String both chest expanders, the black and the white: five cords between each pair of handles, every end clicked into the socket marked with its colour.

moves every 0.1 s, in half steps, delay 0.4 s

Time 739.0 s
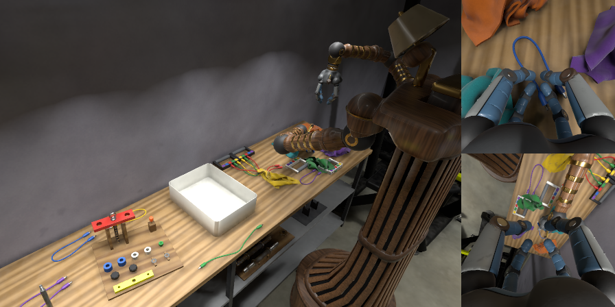C532 R644664674500600500459500591044t500468678i531500679m500531678r468500679e742610705 L655780733543573554588452495020t500520679i520500679m500480679r480500679e580701604

L490498489500504500500
L481496479498510500500r500499500
L469496470498516500500r500499500e478492487
L459496466498520502500e474492486
L451496467496520503500e478494485
L451498469494522503500e484496490
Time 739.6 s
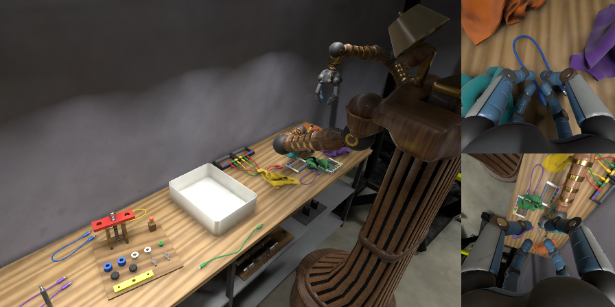C532 R645664674500600500459500591044t500468678i531500679m500531678r468500679e742610705 L653780731544573553588452494020t500520679i520500679m500480679r480501679e579701603

L450498473497522505500e489496494
L448498475496520503500e491496493
L448496475498520502500e491498495
L446498476498518500500e493500493
L448498475498514500500e493500493
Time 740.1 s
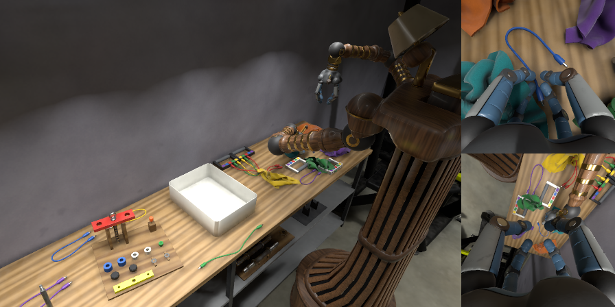C532 R644664674500600500459500591044t500468678i531500679m500531678r468500679e742610705 L641780723551575542586454479020t500520679i520500679m500480679r480500679e572700599

L448498475498512500500e491498491
L448498475498508502500e488498490
L450498475498506502500e486496488
L450498473498504502500e486496488
L448498475498504502500e486494488
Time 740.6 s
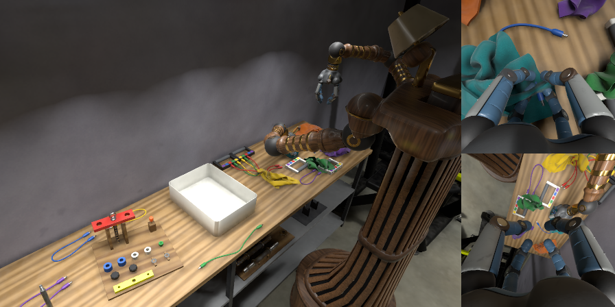C532 R644664674500600500459500591044t500468678i531500679m500531678r468500679e742610705 L627780716556577532582455466020t500520679i520500679m500480679r480500679e567699595

L448498475498502502500
L448498477499502504500
L448498477497502505500
L448498477497502505500
L448498477497502505500
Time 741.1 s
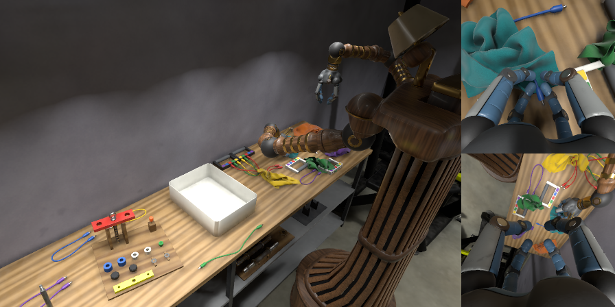C532 R644664674500600500459500591044t500468678i531500679m500531678r468500679e742610705 L613780710556578529581456462020t500520679i520500679m500480679r480500679e562698589

L452496479499502504500e487488494
L469490484
L487480492498500502500
L500460498
L502444500
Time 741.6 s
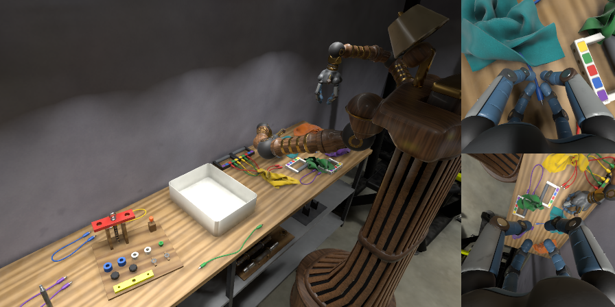C532 R644664674500600500459500591044t500468678i531500679m500531678r468500679e742610705 L598780704553581526582458462020t500520679i520500679m500480679r480500679e557697584

L500450498
L501464496e495482507
L502480498e499488508
Le503496510
hold
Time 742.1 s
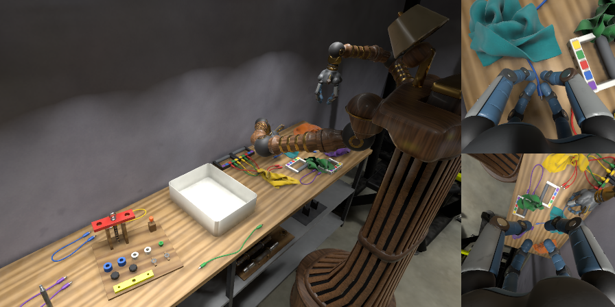C532 R644664674500600500459500591044t500468678i531500679m500531678r468500679e742610705 L595770703552582526583460462020t500520679i520500679m500480679r480500679e553692582

hold
hold
hold
hold
Lt500486501i504500480m500496480r496500480
Lt500482501i510500454m500489454r489500454
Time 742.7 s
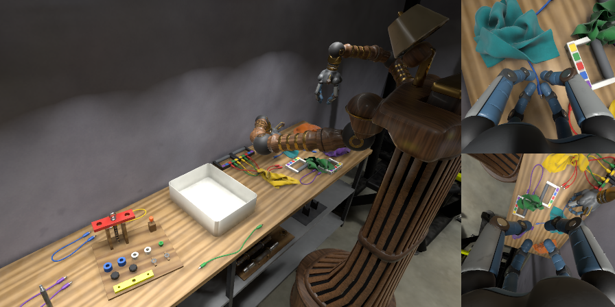C532 R644664674500600500459500591044t500468678i531500679m500531678r468500679e742610705 L595767703552582526583459462020t500520679i520500679m500480679r480500679e551689582

Lt500483499i514500461m500485461r486500461
Lm500486478
Lt500496498i507500495
Li505500496m500496496r496500496
Li503500496
Lr498500497
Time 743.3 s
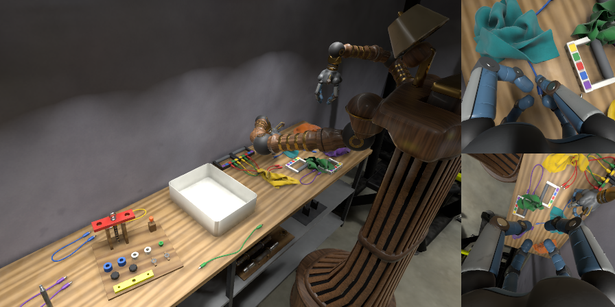C532 R644664674500600500459500591044t500468678i531500679m500531678r468500679e742610705 L595767703552582526583459462011t500502680i528500637m500472637r472500637e551690582

hold
Lt500514505i493500502r507500502
hold
Lt500514505i505500507r494500507
Lt500510501i510500508r490500508
Lt500519504i510500508r490500508
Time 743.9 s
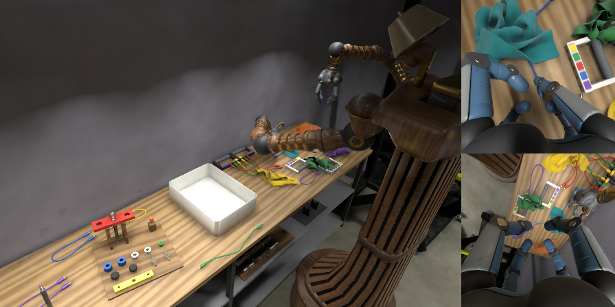C532 R644664674500600500459500591044t500468678i531500679m500531678r468500679e742610705 L595767703552582526583459462014t500500679i534500632m500466632r466500632e551690582

Lt500524505i506500506r494500506
Lt500529505i504500505r496500506
Lt500529503i503500505r496500505
Lt500529501i503500505r497500505
Lt500529499i503500505r497500505
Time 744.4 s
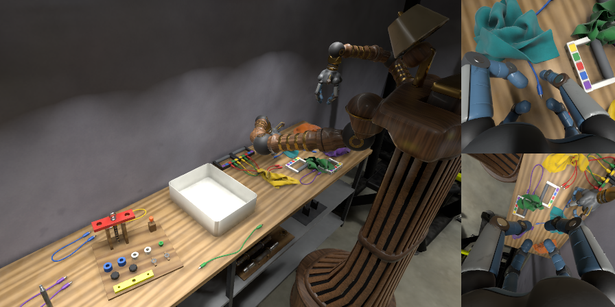C532 R644664674500600500459500591044t500468678i531500679m500531678r468500679e742610705 L595767703552582526583459462036t500521685i538500641m500466632r462500641e551690582

Lt500528497i503500505r497500505
Lt500527495i503500505r497500505
Lt500526493i503500505r497500505
L499498496498496502500t500527491i503500505r497500505
L499498494495488505500t500529488i503500505r496500504
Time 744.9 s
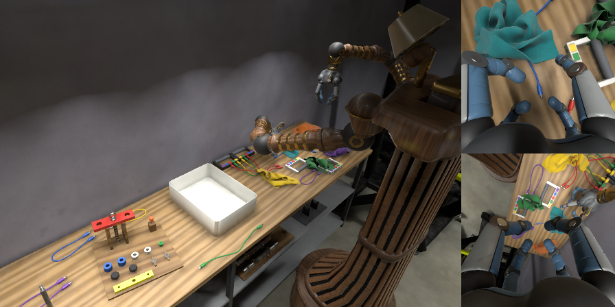C532 R644664674500600500459500591044t500468678i531500679m500531678r468500679e742610705 L595767703552582526583459462082t500567690i543500649m500466632r457500650e551690582

L497498490487476508500t500528487i504500504r496500504
L496498486480462513500t500527484i504500504r496500504
L494500485474454518500t500525482i504500504r496500504
L494500485473450520500t500519485i504500504r496500504e496450529
L494498487473448522500i504500504r496500504e504448540
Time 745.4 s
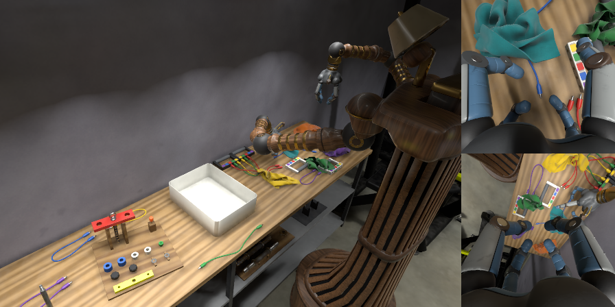C532 R644664674500600500459500591044t500468678i531500679m500531678r468500679e742610705 L595767703549583526585460466126t500611679i548500657m500466632r451500658e550689582

L494500487471446522500i504500504r496500504e516452550
L494502485469444523500i504500504r496500504e527460559
L494500485471446521500i504500504r496500504e536472563
L494500487474452518500i505500504r495500503e536480555
L497498490482466513500i505500503r495500503
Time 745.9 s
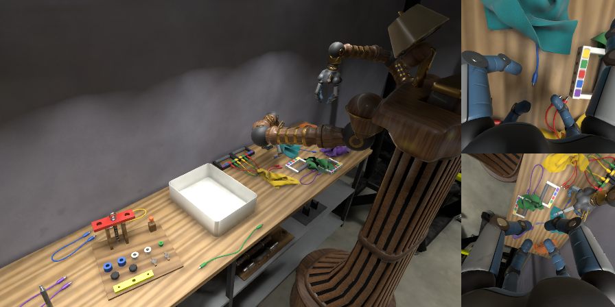C532 R644664673500600500459500591044t500468678i531500679m500531678r468500679e742610705 L592768699524595521595473515162t500647656i554500663m500466632r445500664e548677586

L497498494489482508500i505500503r495500503
L497498494495494505500i505500503r495500503
Li505500503r495500503
Li505500503r495500503
L502500498500500500500i505500503r495500503
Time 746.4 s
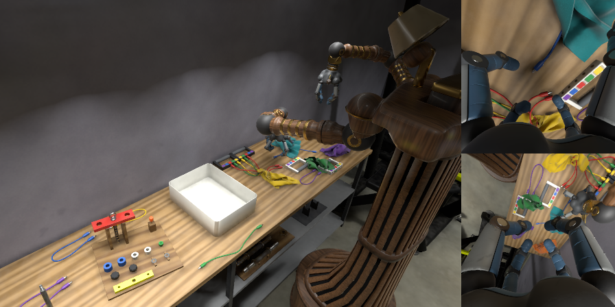C532 R644664674500600500459500591044t500468678i531500679m500531678r468500679e742610705 L590769695502600503580497560163t500648655i562500670m500466632r438500669e554670599

Li506500502r495500502
Li506500502r494500502
Li506500502r494500502
Li505500502r494500502
Li506500502r494500502
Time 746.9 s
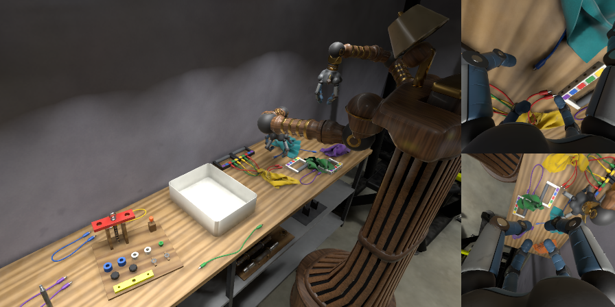C532 R644664674500600500459500591044t500468678i531500679m500531678r468500679e742610705 L589769695500600500578500563163t500648655i570500674m500466632r430500674e556669600

Li506500502r494500502
Li486500501r514500501
Li493500504r508500503
Lt500499500i493500504r507500504
Lt500499501i493500503r507500503
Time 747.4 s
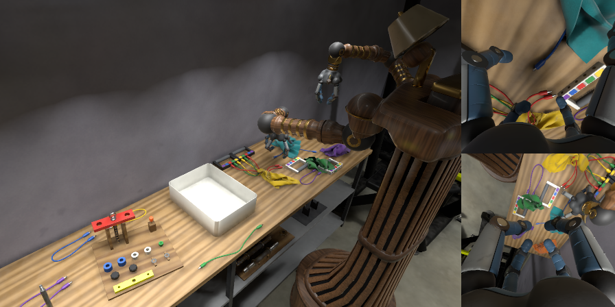C532 R644664674500600500459500591044t500468678i531500679m500531678r468500679e742610705 L589769695500600500578500563163t500648655i579500677m500466632r421500678e556669600

Li493500503r507500503
Lt500502499i492500503r508500503
Li491500502r509500502
Li488500501r511500501
Lt500499500i487500500r513500500
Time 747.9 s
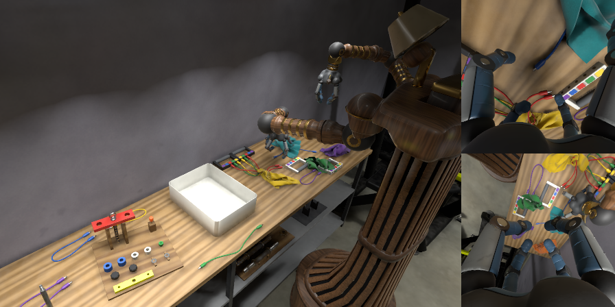C532 R644664674500600500459500591044t500468678i531500679m500531678r468500679e742610705 L589769695500600500578500563162t500647656i570500682m500466632r430500682e556669600

Li487500500r513500500
Li487500499r513500499
Lt500501499i487500499r513500499
Li486500498r513500499
Li488500496r512500496
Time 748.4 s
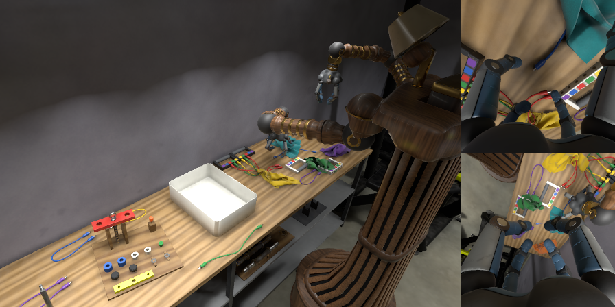C532 R644664674500600500459500591044t500468678i531500679m500531678r468500679e742610705 L589769695500600500578500563163t500648655i557500685m500466632r443500685e556669600

Li487500497r513500498
Li488500498r512500498
Li490500499r510500499
Li490500498r511500497
hold
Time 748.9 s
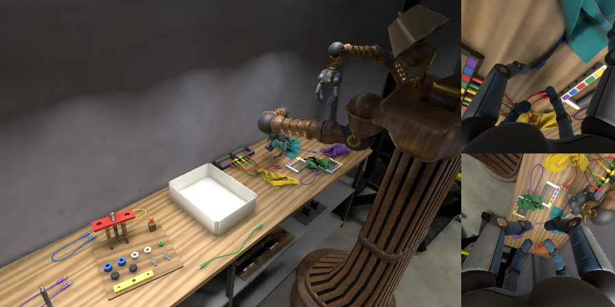C532 R644664674500600500459500591044t500468678i531500679m500531678r468500679e742610705 L589769695500600500578500563163t500648655i537500683m500466632r462500683e556669600

hold
hold
hold
hold
L503506504
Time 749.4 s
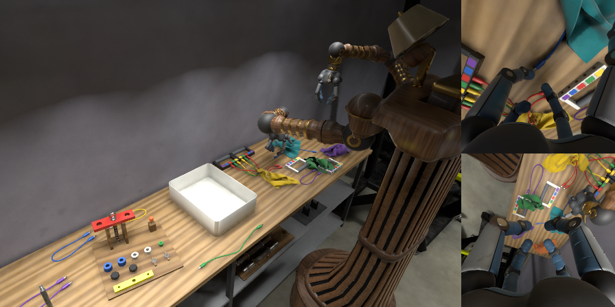C532 R644664674500600500459500591044t500468678i531500679m500531678r468500679e742610705 L589769695500600500578500563163t500648655i522500680m500466632r478500680e556669600

L508516511
L513528518
L516534524500502500500
L511534517
L505530507e522516513
L502524500e513510506
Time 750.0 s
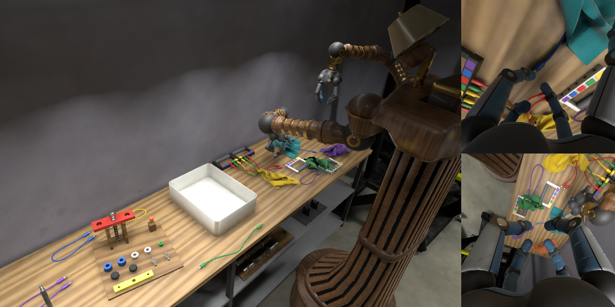C532 R644664674500600500459500591044t500468678i531500679m500531678r468500679e742610705 L590771696500600500578500563163t500648655i520500679m500466632r480500679e558671602

L501520496
hold
L500502498
Li500501500
hold
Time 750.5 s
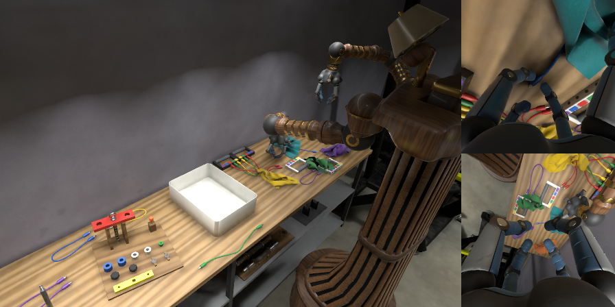C532 R644664674500600500459500591044t500468678i531500679m500531678r468500679e742610705 L592780701500600499579500562163t500648655i520500679m500466632r480500679e564675606

hold
L500498498i501502500
Lr500501501
hold
Li500499500
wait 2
Li488499495
Lr514500493
Li488500495
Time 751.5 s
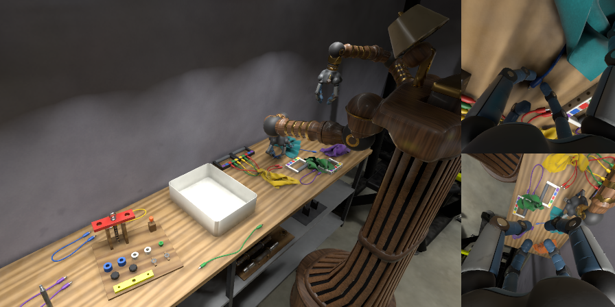C532 R644664674500600500459500591044t500468678i531500679m500531678r468500679e742610705 L592782701500600500579500562163t500648655i520501679m500466632r481500679e564676606

Li488500495
hold
hold
Lr510500495
hold
hold
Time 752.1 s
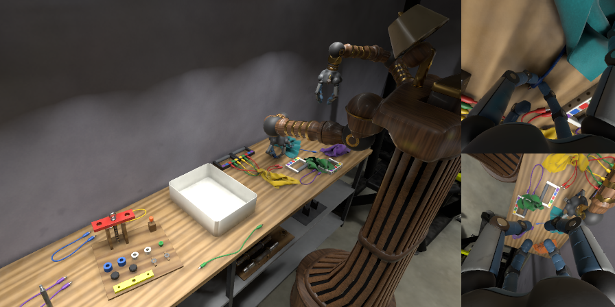C532 R644664674500600500459500591044t500468678i531500679m500531678r468500679e742610705 L592782701500600500578500562163t500648655i513500677m500466632r486500677e564676606

L499492496r511500494
L499484496
L499480496
L501480496i492500496
L502486498
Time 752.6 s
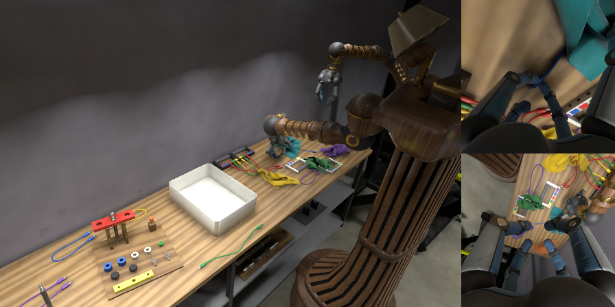C532 R644664674500600500459500591044t500468678i531500679m500531678r468500679e742610705 L592782701500600500578500562163t500648655i511500677m500466632r485500678e564676606

hold
Li494500496
hold
hold
hold
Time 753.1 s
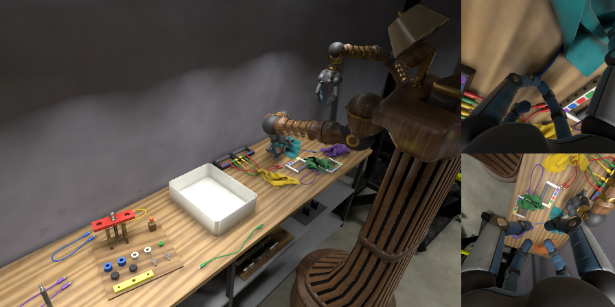C532 R644664674500600500459500591044t500468678i531500679m500531678r468500679e742610705 L592778701500600500578500562163t500648655i505500674m500466632r490500675e563674605

hold
Li510500503r490500504
hold
Li511500504
Li509500503
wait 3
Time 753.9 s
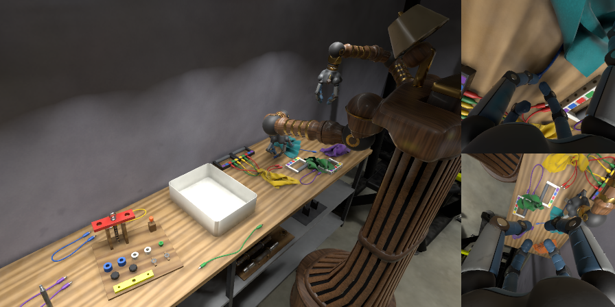C532 R644664674500600500459500591044t500468678i531500679m500531678r468500679e742610705 L592778701500600500578500562163t500648655i513500676m500466632r482500678e563674606

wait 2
L497506496
L497516496
L497520496
L497518494502500498500
L497510496
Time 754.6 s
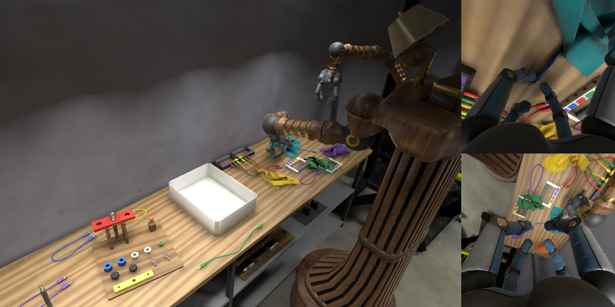C532 R644664674500600500459500591044t500468678i531500679m500531678r468500679e742610705 L592778701500600500578500562163t500648655i520500679m500466632r480500679e563674606

hold
hold
hold
Li488500495r502500500
Lr513500495
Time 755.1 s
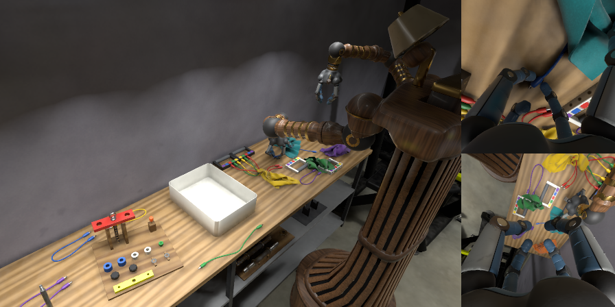C532 R644664674500600500459500591044t500468678i531500679m500531678r468500679e742610705 L592782700501600500578499562163t500648655i520500679m500466632r481500679e563677605

Li488500495
Li488500495r511500495
hold
hold
L501500496
Lr511500494e505496507
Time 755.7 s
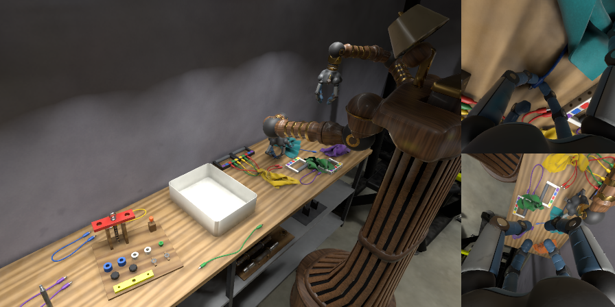C532 R644664674500600500459500591044t500468678i531500679m500531678r468500679e742610705 L592782700501600500578499562163t500648655i513500676m500466632r485500678e564677605

hold
hold
hold
L499492496
L499484496
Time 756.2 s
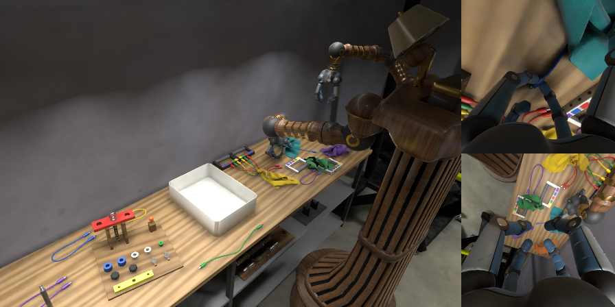C532 R644664674500600500459500591044t500468678i531500679m500531678r468500679e742610705 L592782700501600500578499562163t500648655i512500677m500466632r484500678e563676605

L500478498
L502480498
L502486498
hold
hold
